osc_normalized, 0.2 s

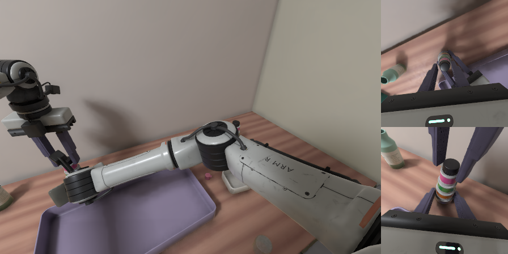R 624 154 22, 71 30 -64, 39 -92 0, 56. L 627 156 123, 0 0 -100, -23 -97 0, 41. Base. Camera 150 -38 483, 74 -36 -56, -43 -90 0

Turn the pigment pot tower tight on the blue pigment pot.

[0.000, 0.000, 0.000, 0.000, 0.000, 0.000, 0.28, 0.001, 0.001, 0.003, 0.001, 0.000, 0.305, 0.36, 0.000, 0.000, 0.000]
